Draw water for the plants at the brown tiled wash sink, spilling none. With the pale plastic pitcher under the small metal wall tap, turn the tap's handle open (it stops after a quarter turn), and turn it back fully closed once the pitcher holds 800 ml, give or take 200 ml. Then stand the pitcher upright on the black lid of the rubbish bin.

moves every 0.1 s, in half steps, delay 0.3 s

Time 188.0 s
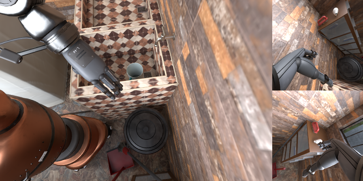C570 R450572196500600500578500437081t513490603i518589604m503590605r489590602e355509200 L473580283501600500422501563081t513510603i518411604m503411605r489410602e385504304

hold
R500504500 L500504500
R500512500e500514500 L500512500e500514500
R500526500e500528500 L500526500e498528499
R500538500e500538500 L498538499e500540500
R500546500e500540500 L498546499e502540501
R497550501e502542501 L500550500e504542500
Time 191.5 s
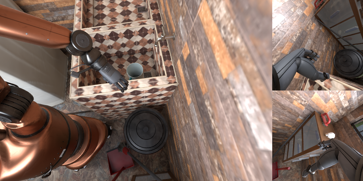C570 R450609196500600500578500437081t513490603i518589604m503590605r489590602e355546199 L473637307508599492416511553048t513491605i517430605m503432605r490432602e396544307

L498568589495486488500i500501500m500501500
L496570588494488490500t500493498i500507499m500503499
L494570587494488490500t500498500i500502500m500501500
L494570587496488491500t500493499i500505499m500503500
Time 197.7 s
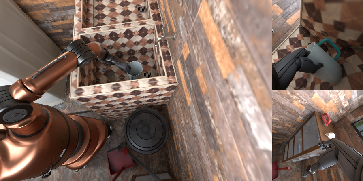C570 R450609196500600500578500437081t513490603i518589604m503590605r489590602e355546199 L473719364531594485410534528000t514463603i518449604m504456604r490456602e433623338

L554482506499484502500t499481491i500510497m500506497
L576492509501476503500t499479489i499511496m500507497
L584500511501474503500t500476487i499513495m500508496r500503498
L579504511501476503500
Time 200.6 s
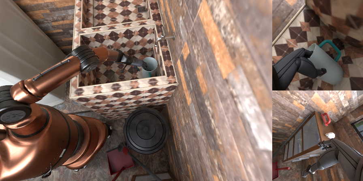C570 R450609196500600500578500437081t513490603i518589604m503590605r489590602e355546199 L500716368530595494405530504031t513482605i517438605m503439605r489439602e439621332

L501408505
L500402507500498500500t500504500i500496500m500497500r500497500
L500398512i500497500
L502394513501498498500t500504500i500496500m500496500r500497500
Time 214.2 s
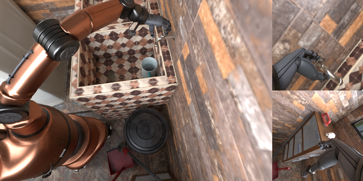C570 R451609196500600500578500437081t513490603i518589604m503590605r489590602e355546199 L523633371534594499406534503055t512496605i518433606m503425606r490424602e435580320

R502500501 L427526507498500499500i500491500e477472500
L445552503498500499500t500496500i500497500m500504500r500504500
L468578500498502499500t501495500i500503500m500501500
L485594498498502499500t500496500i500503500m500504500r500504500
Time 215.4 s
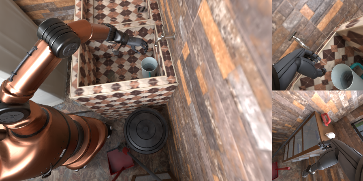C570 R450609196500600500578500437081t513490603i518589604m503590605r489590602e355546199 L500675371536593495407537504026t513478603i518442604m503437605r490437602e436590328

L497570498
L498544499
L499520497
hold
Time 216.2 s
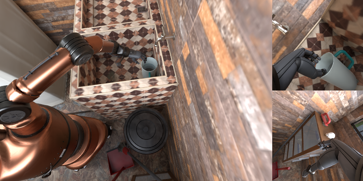C570 R450609196500600500578500437081t513490603i518589604m503590605r489590602e355546199 L499697371537593494407537504031t513482604i518439605m503439605r490438602e438607332

L496546502r499501500
L496554502t500495499i500503499m500501500
L500556500t500498500i500502500m500503500r500503500
L500552500t500494499i500504499m500502500
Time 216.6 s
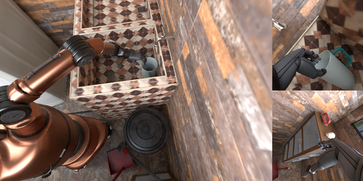C570 R450609196500600500578500437081t513490603i518589604m503590605r489590602e355546199 L499704371537593494407537504030t513481604i518440605m503439605r490438602e438614333

L498546499t500499500i500503500m500504500r500504500
L498540499t500493499i500504500m500502500
L500532500t500500501i500502501m500503501r500503500
L500520500t500494499i500503499m500502499
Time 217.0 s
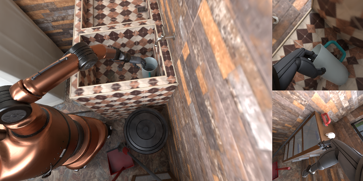C570 R450609196500600500578500437081t513490603i518589604m503590605r489590602e355546199 L499716371537593494407537504022t513477604i518443605m503442605r490442602e437625334

L498512499t501486495i500508497m500505498r500504500
L497508501500500500500t500502501i500500501m500501500r500500499
L497506501i500497501r500499500
Lt499510503i500495502
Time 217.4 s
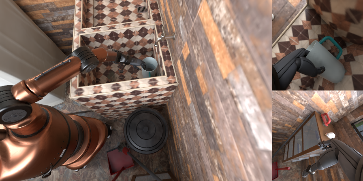C570 R450609196500600500578500437081t513490603i518589604m503590605r489590602e355546199 L499720371537593494407537504011t513470603i518447604m503445604r490445602e436630334

Lt500498501i500499500m500504500
Lt500495500i500501500m500505500
Lt500494500m500505500
Lt500494500m500505500
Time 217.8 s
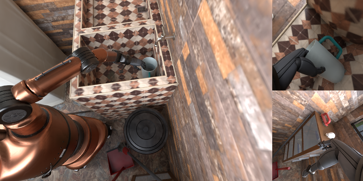C570 R450609196500600500578500437081t513490603i518589604m503590605r489590602e355546199 L499720371537593494407537504018t512476605i518443606m503446605r490444602e436630335

Lt500495500m500505500
Lt500495500m500505500
Lt500497500m500505500
Lt500493497i500505499m500501499r500501500
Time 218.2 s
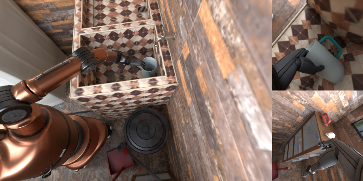C570 R450609196500600500578500437081t513490603i518589604m503590605r489590602e355546199 L499720371537593494407537504007t513468605i518444606m503453605r490444602e436630335

Lt502482492i500511497m501504497r500503499
Lt504472485i499516494m501507495r500505499
Lt504471484m501508495
Li500508497m500509495r500504499
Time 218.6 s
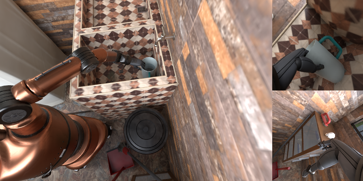C570 R450609196500600500578500437081t513490603i518589604m503590605r489590602e355546199 L499721371537593494407537504002t513466604i518448605m503455605r490445602e436630335

Li500507498
hold
Lt503472484
hold
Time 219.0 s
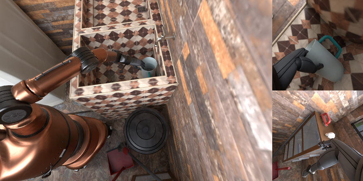C570 R450609196500600500578500437081t513490603i518589604m503590605r489590602e355546199 L499721371536593494407536504000t513464604i517452603m503455605r490449601e436630334

hold
L498498499e504504498
L498494499
L497484498
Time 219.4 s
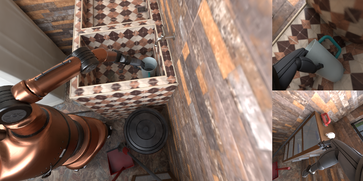C570 R450609196500600500578500437081t513490603i518589604m503590605r489590602e355546199 L499721371536593494407536504000t513464604i517453603m502455605r489450601e436630334

L490472497500502496500m502510495
L485452498
R497498498 L480438498500504496500
L474420497500504496500
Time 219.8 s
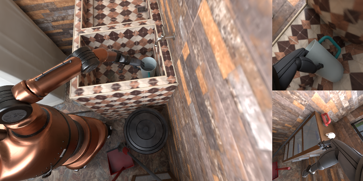C570 R451609196500600500578500437081t513490603i518589604m503590605r489590602e355546200 L497719371535593494407536504000t513465604i517452604m503455605r490450601e437627334

L470408497500506496500
L466402495500508496500
L462398494499508497500
L462392494499508497500
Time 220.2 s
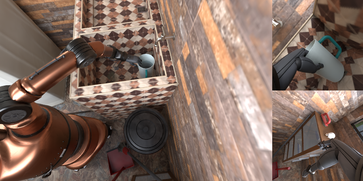C570 R451609196500600500578500437081t513490603i518589604m503590605r489590602e355546200 L492704370536593493407537507000t513464604i517453604m504455605r490450601e437612334

L463390493499510497500
L467388490498510496500i500506497m500510493
L473390487499512495500
L484390484500514496500
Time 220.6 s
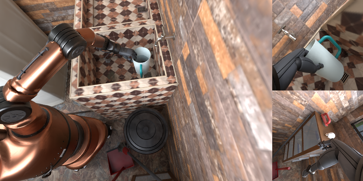C570 R451609196500600500578500437081t513490603i518589604m503590605r489590602e355546200 L484683369535593491408536513000t513465604i517453604m504455605r490450601e433592331

L494392478499514497500
L503392474499514497500
L513396468499516497500
L521406459499516497500
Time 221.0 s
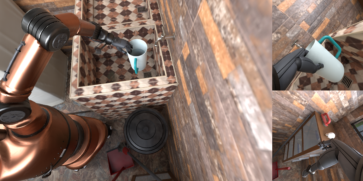C570 R450609196500600500578500437081t513490603i518589604m503590605r489590602e355546200 L480660365535593487409537521000t514465604i517453603m505455605r490450601e427575326

L525420448499514497500
L528432435498512496500
L528444426499512495500t502472484i500505499m499511494
L527460416499510495500
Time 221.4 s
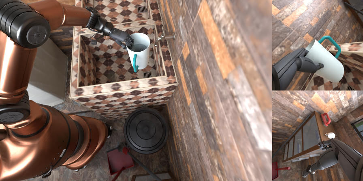C570 R450609196500600500578500437081t513490603i518589604m503590605r489590602e355546200 L485641356533593484412536531000t514465604i517453603m505455604r490450601e421564319

L526472406499508495500
L525484399499506495500
L526490395500506496500
L524494394499506497500
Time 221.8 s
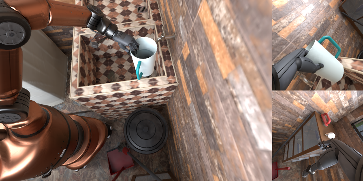C570 R450609196500600500578500437081t513490603i518589604m503590605r489590602e355546200 L491633338533592480415538537000t513465604i517452604m504455605r490450601e416556313

L523498396499504497500
L522508402499504497500
L521518406
L521532415
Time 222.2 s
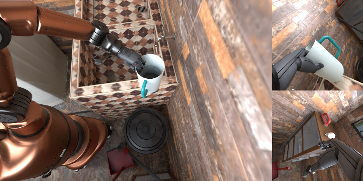C570 R451609196500600500578500437081t513490603i518589604m503590605r489590602e355546200 L497633315532592480417538540000t513465604i517452604m504455605r490450601e412551308

L520544421
L517558429e552524474
L515570437498498496500e561534470
L517578443498496496500e564544472
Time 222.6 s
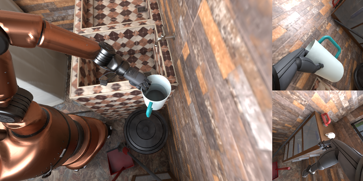C570 R450609196500600500578500437081t513490603i518589604m503590605r489590602e355546200 L502642296531593479417538541000t513465604i517452604m504455605r490450601e418553304

L515584446e567552471
L514586448500496496500e566558469
L515588446500494496500e565566463
L515588449e561572450
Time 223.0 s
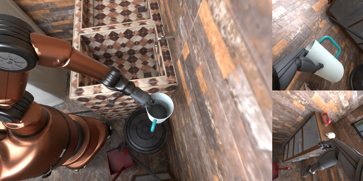C570 R451609196500600500578500437081t513490603i518589604m503590605r489590602e355546200 L506660282532593479416538540000t513465604i517452604m504455605r490450601e432563298

L513586452498496496500e558578427
L509584459498496496500t501472484i501505498m500511493r500501500e550580416
L508580466e540582426
L506572473500498496500e529574454
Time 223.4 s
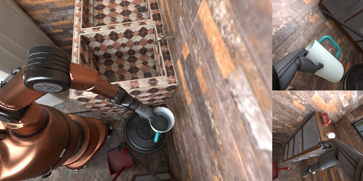C570 R451609196500600500578500437081t513490603i518589604m503590605r489590602e355546200 L509681271532593480415538537000t513465604i517452604m504455605r490450601e446578286

L504562481i500504499r500501500e520562477
L500546491499498497500e515550490
L499534497e510538494
L498520499e506526497
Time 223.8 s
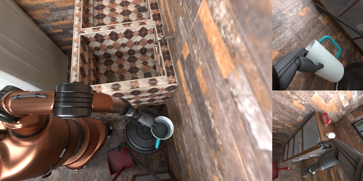C570 R451609196500600500578500437081t513490603i518589604m503590605r489590602e355546200 L511699265533592480415538536000t513465604i518452604m504455605r490451601e453595275

L498510499e504518500
L498500499e502508501
L497496501e500502500
Lr500502500
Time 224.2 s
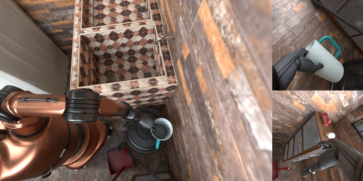C570 R451609196500600500578500437081t513490603i518589604m503590605r489590602e355546200 L511705264532593480414538535000t513465604i518452604m504455605r490451601e454601274

hold
hold
L497500501
L497508501r501502499
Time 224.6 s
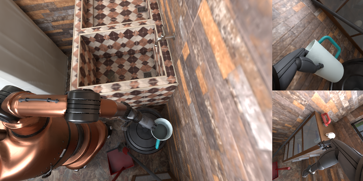C570 R451609196500600500578500437081t513490603i518589604m503590605r489590602e355546200 L511706264532593481414537535000t513465604i518452604m504455605r489452601e454601274

L496520500500500500500
L496528500501500503500
L496534500
L496536500500500500500
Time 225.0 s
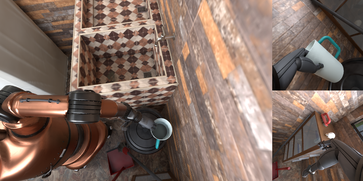C570 R451609196500600500578500437081t513490603i518589604m503590605r489590602e355546200 L511709264532593481414537535000t513465604i518452604m504456605r490453601e455604273

L497534501
L497530501501500498500
L498522499
L497516501
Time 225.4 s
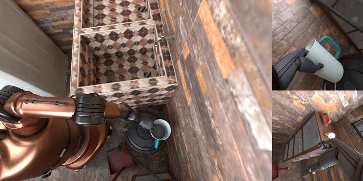C570 R451609196500600500578500437081t513490603i518589604m503590605r489590602e355546200 L510718264529594481413534536000t513465604i518452604m504456605r490453601e456612273

L497508501
L499504502
L500500500
L497502501
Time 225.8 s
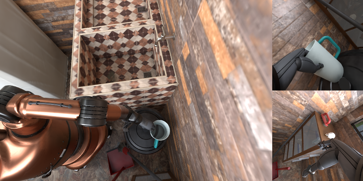C570 R451609196500600500578500437081t513490603i518589604m503590605r489590602e355546200 L510723264529594482413533536000t513464604i518452604m504456605r490453601e456617273

hold
hold
L500494500499500497500
hold
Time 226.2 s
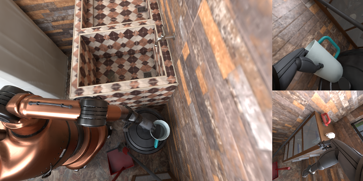C570 R450609196500600500578500437081t513490603i518589604m503590605r489590602e355546200 L510724264529594482413534536000t513464604i518452604m504456605r490453601e456617273

hold
hold
L497494501
hold
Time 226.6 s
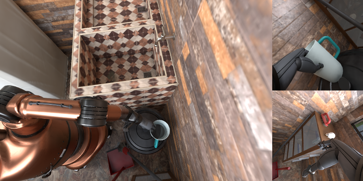C570 R450609196500600500578500437081t513490603i518589604m503590605r489590602e355546200 L510723264529594482413533536000t513464604i518452604m504455605r490453601e456617273

L500494500
hold
hold
hold
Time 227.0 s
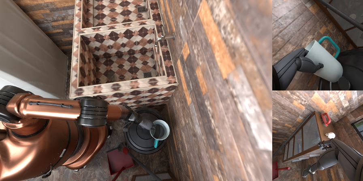C570 R450609196500600500578500437081t513490603i518589604m503590605r489590602e355546200 L510723264529594482413534536000t513464604i518452604m504455605r490453601e456617273

hold
L497494501t501473485i500504499m500511493r500502499
hold
hold
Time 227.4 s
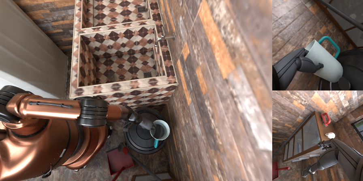C570 R450609196500600500578500437081t513490603i518589604m503590605r489590602e355546200 L510723264529594482413533536000t513464604i518452604m504455605r490453601e456617273

hold
L500498500500500500500t500478489i500504499m501508495
Lt500491496i500501499m500503498r500501500
Lt500501500i500499500m500499500r500499500
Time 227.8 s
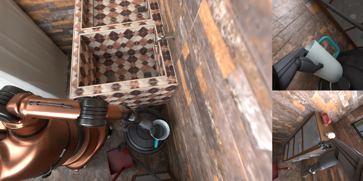C570 R451609196500600500578500437081t513490603i518589604m503590605r489590602e355546200 L510723264529594482413534536000t513464604i518451604m503456604r490453600e456617273

Lt500503500i500497500m500497500r500497500
Lt500504500i500495501m500495500r500495500
Lt499510500i500490501m500491501r500492501
Lt499510500i500489501r500495501
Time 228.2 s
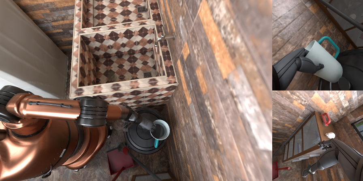C570 R450609196500600500578500437081t513490603i518589604m503590605r489590602e355546200 L510723264528594482413533536003t514467604i518450604m503454605r490452600e456617273

Lt499507500i500491500r499496501
Lt500505500m500495500r499496501
L500496500t500506500m500493500r500493501
L501490498t500506500i500501500r500494500
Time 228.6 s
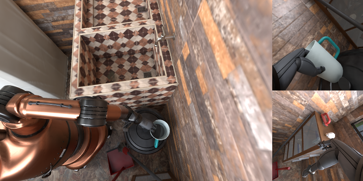C570 R450609196500600500578500437081t513490603i518589604m503590605r489590602e355546200 L510723264529594482413533536022t512477604i518438605m503446606r490445601e456617273

L501470498m500496500r500496500
L500452500t500503500i500501500m500497500r500497500
L499436502
L496428502t500503500i500498500m500498500r500497500
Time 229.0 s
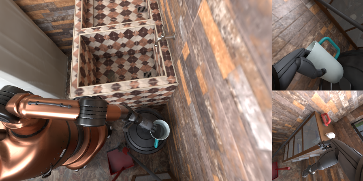C570 R450609196500600500578500437081t513490603i518589604m503590605r489590602e355546200 L510720264529594482413534536032t512482604i518438605m503439606r490439602e456614272

L491418504
L485412505t500503500i500497500m500497499r500497500e477418487
L482414508
L479418509t500502500i500498500m500498500r500498500
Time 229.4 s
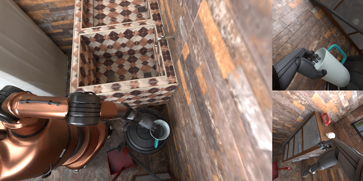C570 R450609196500600500578500437081t513490603i518589604m503590605r489590602e355546200 L509705264529594482413534536036t512485604i518437605m503436606r490436602e454599272

L482438508
L488462505
L496482502
L497494501
